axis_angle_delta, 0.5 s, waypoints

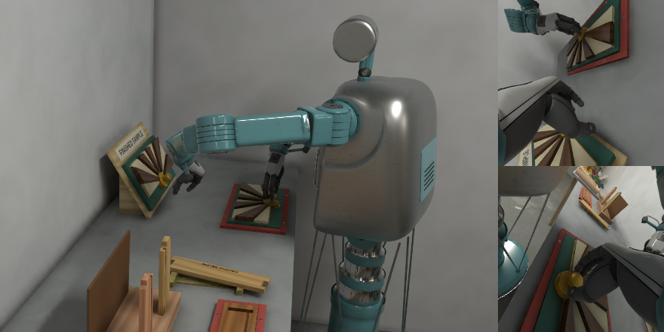R 351 -30 821, 0 -1 -100, -9 100 -1, 35, tips 15 22 125, 24 72 126, 6 72 125. L 542 221 863, 48 -2 -88, 19 98 8, 26, tips 15 -18 124, 15 -75 126, 7 -44 74. Base. Camera -404 1533 1529, 45 -83 -34, -86 -50 7

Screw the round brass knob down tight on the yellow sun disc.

right position: 0.0 0.0 0.1; rotation: 0.00 0.00 1.00 50.8; gripper: 1.0; thumb: 0.0 0.8 0.0; index: 0.0 -0.8 0.0; middle: 0.0 -0.7 0.0
left position: 0.0 0.0 0.0; thumb: 0.0 0.0 0.0; index: 0.0 0.0 0.0; middle: 0.0 0.0 -0.1
base: 0.0 0.0 0.0
